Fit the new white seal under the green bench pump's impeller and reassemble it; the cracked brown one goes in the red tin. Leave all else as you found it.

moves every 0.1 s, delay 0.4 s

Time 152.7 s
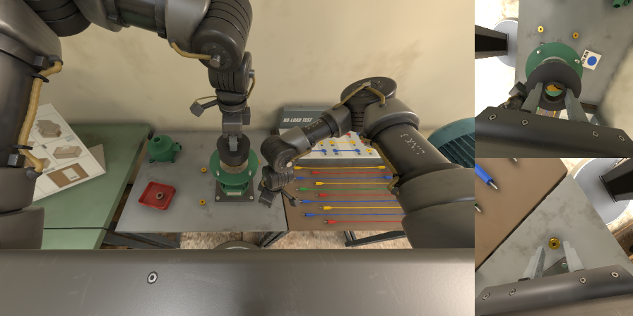C555 R529659310501600500452500412036e576560333 L495593332500600500499500600043e437504323 E500555

L499514499
L499514500
R500500500 L500514500
L501513500
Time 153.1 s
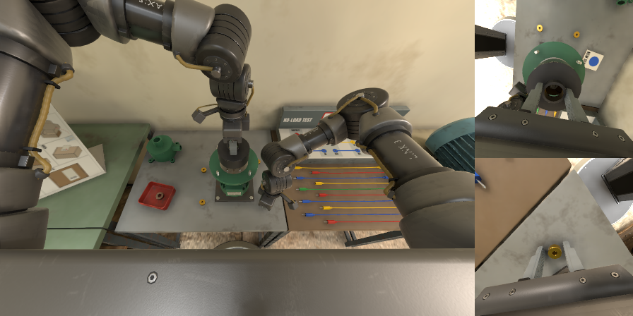C555 R529663309500600500452500412036e576564332 L495599332500600500500500600043e437507325 E500555

L500508499
hold
L500500500
hold
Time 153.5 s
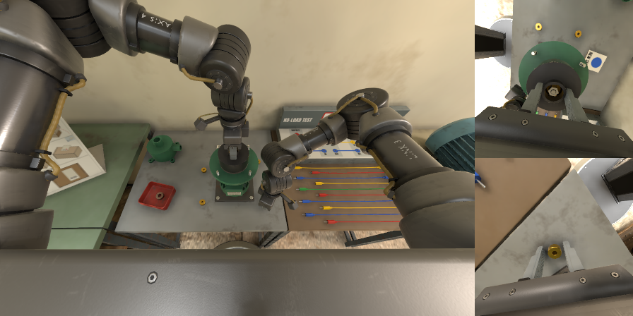C555 R529663309500600500452500412036e577564332 L495605332500600500500500600043e438512327 E500555

L500501500500500500519
hold
hold
hold
L500498500
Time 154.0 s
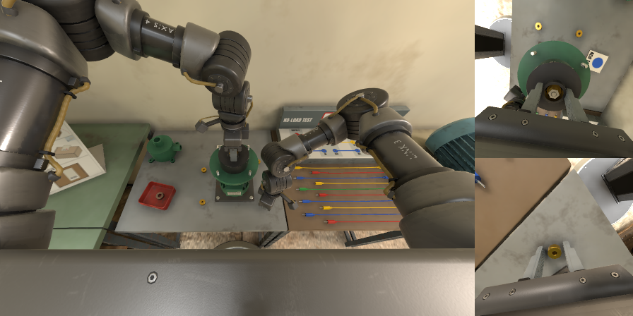C555 R529663309500600500452500412036e577564332 L495606332500600500500500600043e438513327 E500555

L500491500
L499482501500501500500e497485494
L491472504500504500500e489478491
L482467508500508500500e481476489
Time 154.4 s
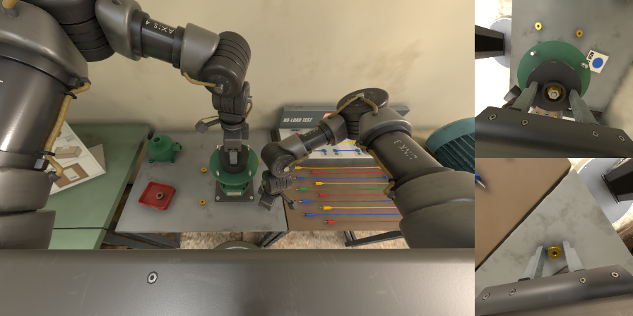C555 R529663309500600500452500412036e577564332 L495606332500600500500500600062e438513327 E500555

L471477513500513500500e473483491
L461491518500517500500e468492494
L457499521500519500500e465497496
L458502522500519500500e468499496
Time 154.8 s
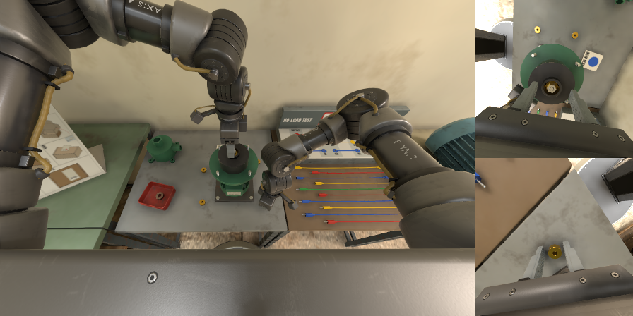C555 R529664309500600500452500412036e576564332 L492598334500600500504500600062e436508325 E500555

L459504521500520500500
L459506520500520500500
L459509520500519501500
L459512520501519501500
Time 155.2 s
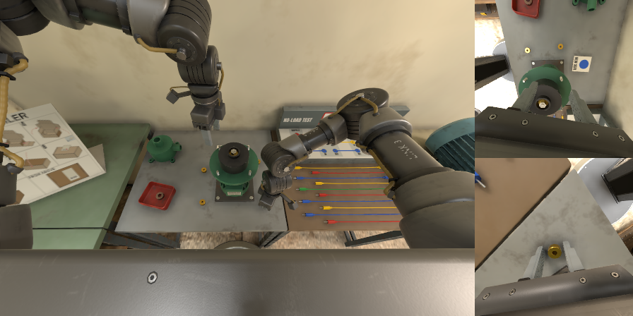C555 R529664309500600500452500412036e577564332 L476594341500600500529500596062e423503322 E500555

L460514519501520500500
L461517518500519500500e481507497
L462519518500519500500e484510499
L463520519501520500500e481519501
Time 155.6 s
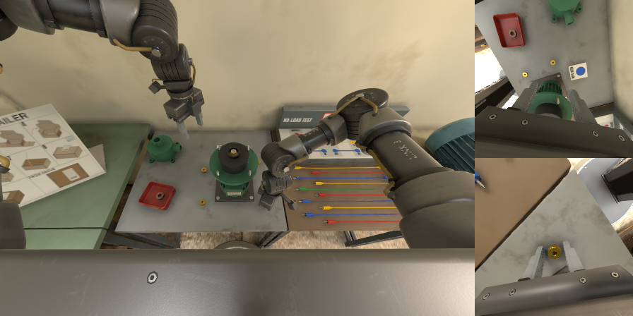C555 R529664309500600500452500412036e577564332 L456598352500600500558500581062e408505320 E500555

L462522519501520500500e478526502
L462522518500519501500e481526502
L462522518500519501500e484525502
R500500500 L463522518501520500500e486522501
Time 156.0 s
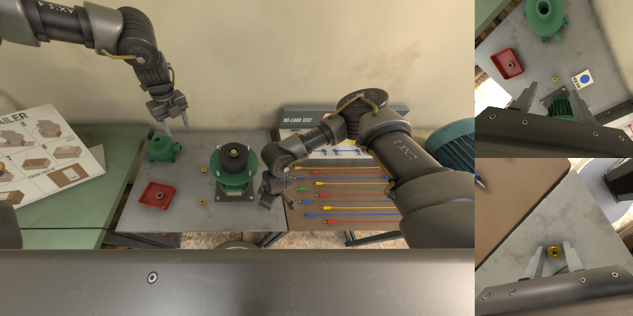C555 R529664309500600500452500412036e577564332 L441604359500600499577500564062e401508319 E500555

L462521518501520500500e487523501
L462522518501519500500e491523502
L462525518500519500500e494525503
L465528517500519501500e497527504
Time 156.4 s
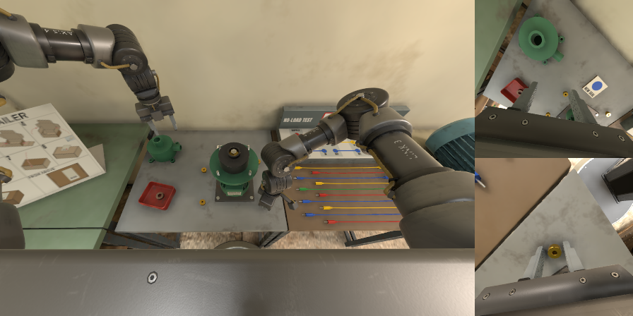C555 R529663309500600500452500412036e577564332 L425614367500600499592500539062e393519320 E500555

L475529513501514501500e498528504
L485529508501508500500e500527504
L494518503
hold
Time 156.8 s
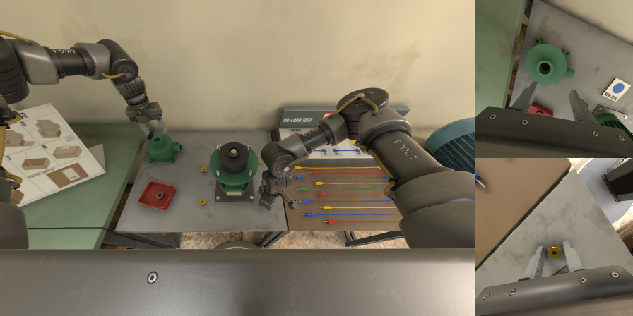C555 R529663309501600500452500412036e577564332 L407626375500600499600500508062e389532322 E500555

hold
hold
L500499500500501500500
hold
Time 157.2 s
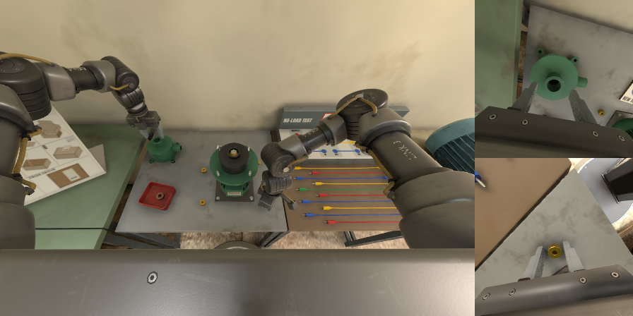C555 R529664309501600500452500412036e577565332 L403635377500600500600500501062e389540322 E500555

L500505500
L500514500
L500520499
L501522499
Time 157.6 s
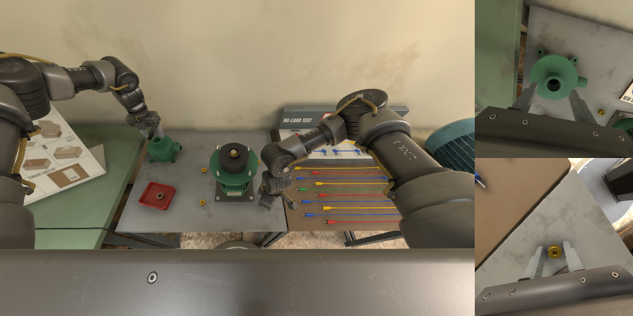C555 R529664309500600500452500412036e577565332 L403634377500600500600500500062e389540322 E500555

L501519500
L500515500
L500510499
hold
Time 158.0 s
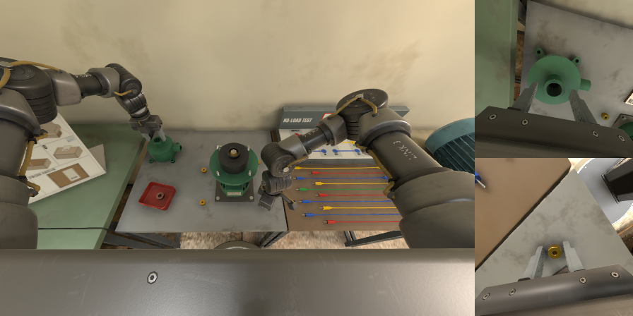C555 R529664309500600500452500412036e577565332 L403641377500600500600500500062e389543323 E500555

hold
hold
hold
L500499500500500500460
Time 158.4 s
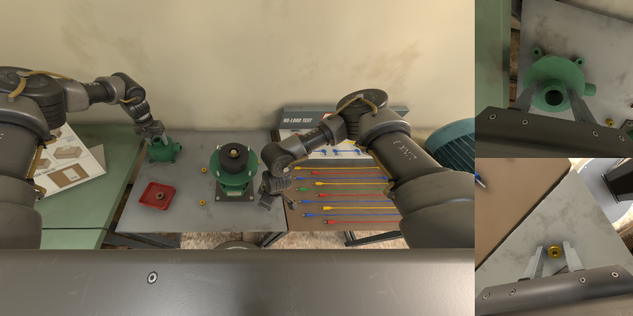C555 R529664309500600500452500412036e577565332 L403647377500600500600500500062e390548324 E500555

L500500500500500500460
L500500500500500500460
hold
L500499500500500500460
L500500500500500500490
L500498500500500500490
L500491500500500500490
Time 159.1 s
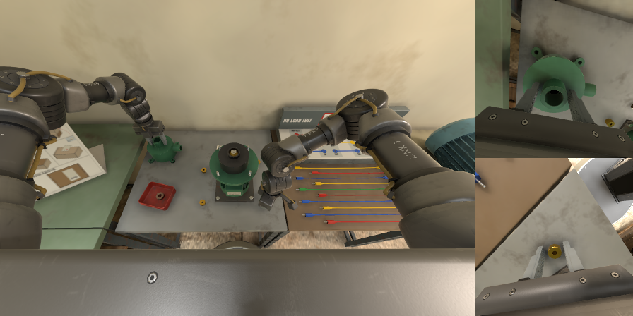C555 R529664309500600500452500412036e577565332 L403647377500600500600500500048e390548324 E500555

L501481500
L503463500
L507448497
L516438492
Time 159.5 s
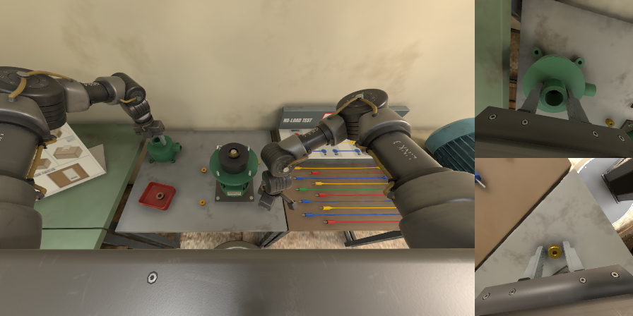C555 R529664309501600500452500412036e577565332 L403646377500600500600500500044e390548324 E500555

L525441488
L531447486
L534452484e502471494
L536453483e508464494
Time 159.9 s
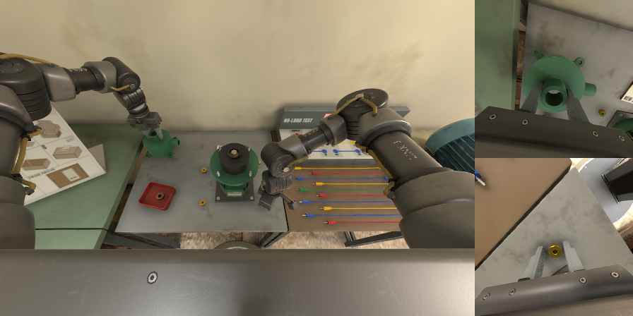C555 R529664309501600500452500412036e577565331 L405633376500600499600500500044e389540322 E500555

L536453482e512461494
L536452481e515459493
L537452481e517462493
L537453482e519463492
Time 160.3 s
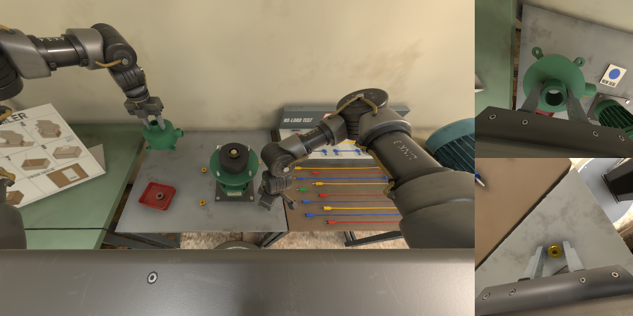C555 R529664309501600500452500412036e577564331 L417612370500600500600500500044e388527319 E500555

L538456481e521464491
L542460479e522469492
L545466477e524475494
L548474476e528475494
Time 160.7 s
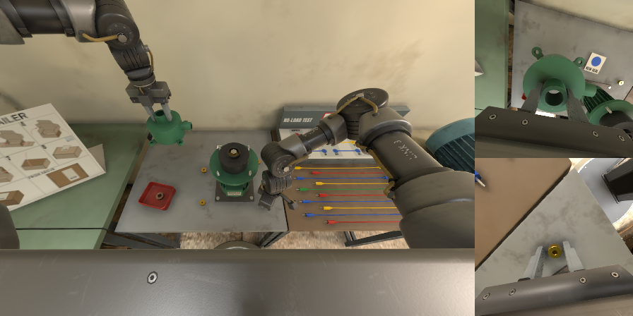C555 R529664309501600500452500412036e577564331 L432594363500600500600500500044e394511317 E500555

L549481476e530478496
L550487475e530486500
L551491475e532492503
L551494474e534495504
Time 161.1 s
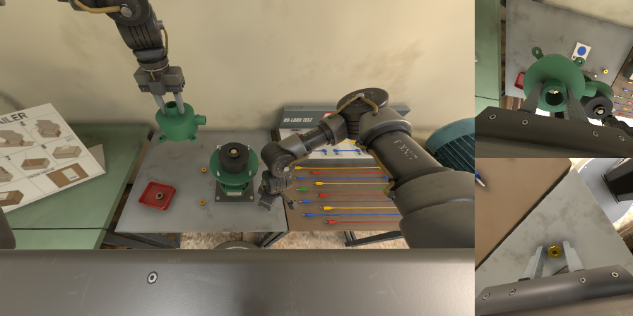C555 R529663309501600500452500412036e577564331 L450580354500600500600500500044e403499314 E500555

L550496474e535496503
L551497474e538497502
L548499475e538500502
L535508482e529505504
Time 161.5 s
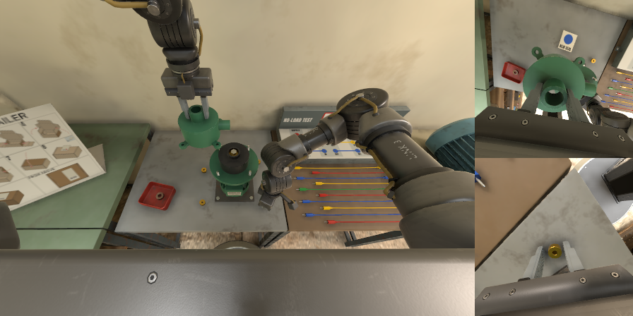C555 R529664309501600500452500412036e577564331 L471578344500600500600500500044e416493314 E500555

L520516490e518510507
L506511496e508507505
L500501498e502501501
Le500498498
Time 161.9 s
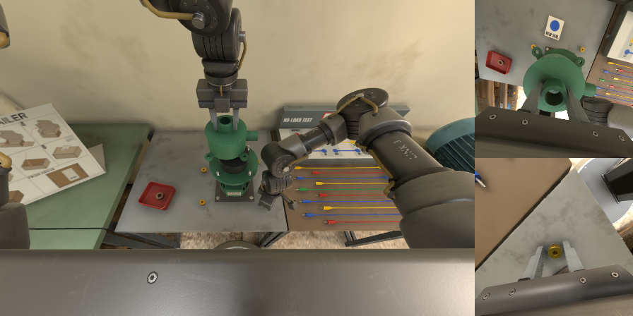C555 R529664309500600500452500412036e576564332 L492579334500600500600500500044e432493316 E500555

L500494498
hold
hold
L500497500
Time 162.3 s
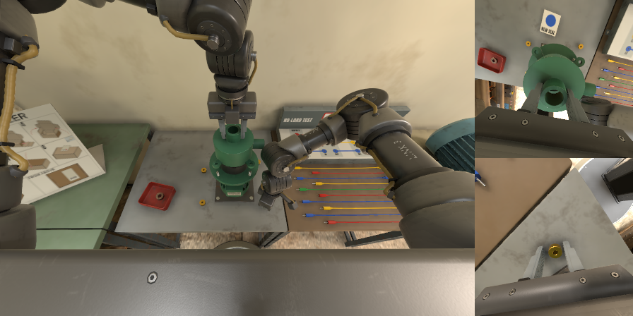C555 R529664309501600500452500412036e577564331 L495585332500600500600500500044e437496318 E500555

L500500499
L500503498
L500506498
L500507499
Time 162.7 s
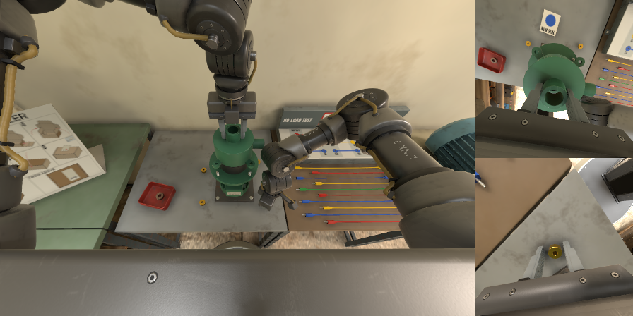C555 R529664309500600500452500412036e576564331 L495585332500600500600500500044e437496318 E500555

L500507499e501506503
L500508498e501506503
L500508498e502506503
L500508498e502505503
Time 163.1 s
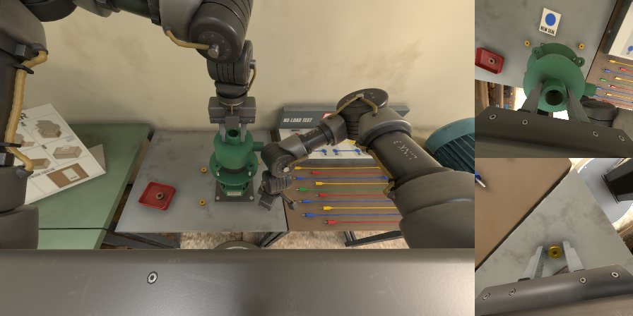C555 R529664309500600500452500412036e577564331 L495589332500600500600500500044e437498320 E500555

L500508499e502506503
L500508499e502506503
L499507498e502505502
L499502499e501502501
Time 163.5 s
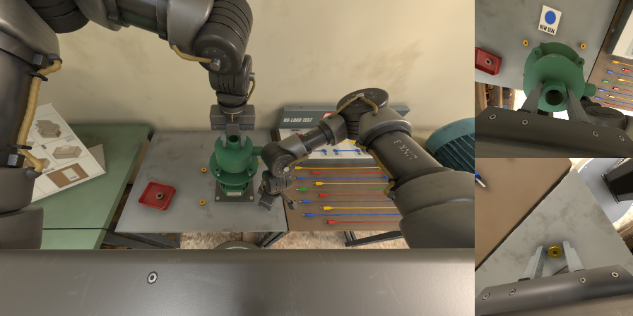C555 R529664309500600500452500412036e577564331 L495595332500600500600500500044e438503322 E500555

Le500499499
L500497499
hold
L500502499500500500510
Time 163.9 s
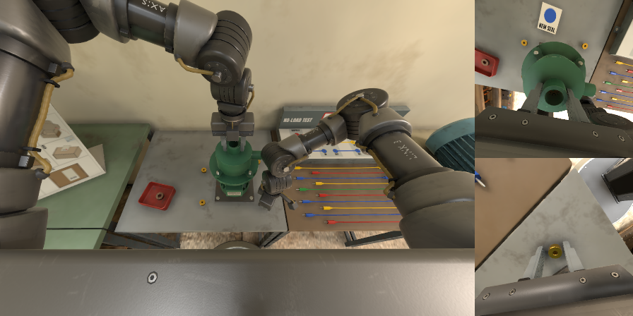C555 R529664309500600500452500412036e577564331 L495600332500600500600500500044e438506323 E500555

hold
hold
hold
L500499500
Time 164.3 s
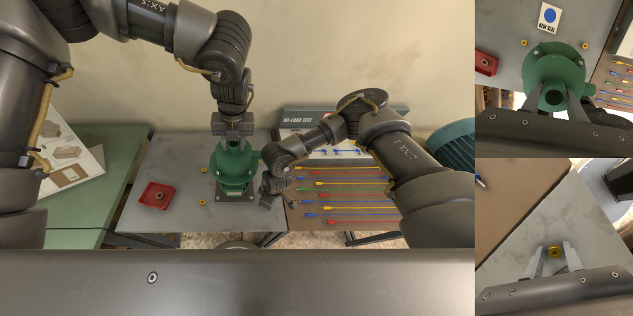C555 R529664309500600500452500412036e577564332 L495599332500600500600500500044e438506324 E500555

L500492500
L499483500
L498470500500499500500
L494462502500497500500e490474486
